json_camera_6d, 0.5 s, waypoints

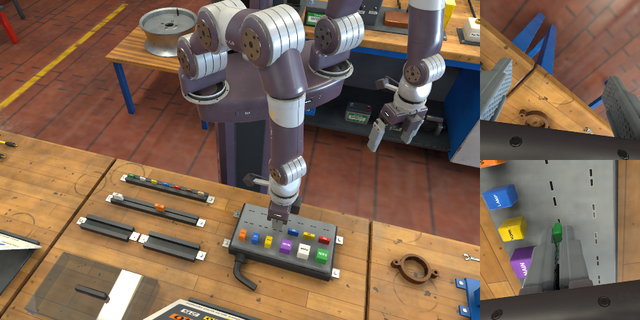R 101 165 888, 0 67 74, 29 -71 64, 8. L 402 -50 906, 0 67 74, 96 -21 20, 94. Base. Camera 855, 0 -67 -74
{"right": {"position": [0.101, 0.165, 0.888], "rotation": [-0.958, -0.215, 0.192, 0.288, -0.710, 0.642], "gripper": 0.008}, "left": {"position": [0.402, -0.050, 0.906], "rotation": [-0.289, -0.714, 0.638, 0.957, -0.213, 0.196], "gripper": 0.094}, "base": [0.000, 0.000, 0.000]}

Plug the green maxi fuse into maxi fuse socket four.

{"right": {"position": [0.104, 0.173, 0.895], "rotation": [-0.958, -0.214, 0.193, 0.288, -0.710, 0.642], "gripper": 0.000}, "left": {"position": [0.402, -0.050, 0.906], "rotation": [-0.289, -0.713, 0.639, 0.957, -0.214, 0.195], "gripper": 0.094}, "base": [0.000, 0.000, 0.000]}
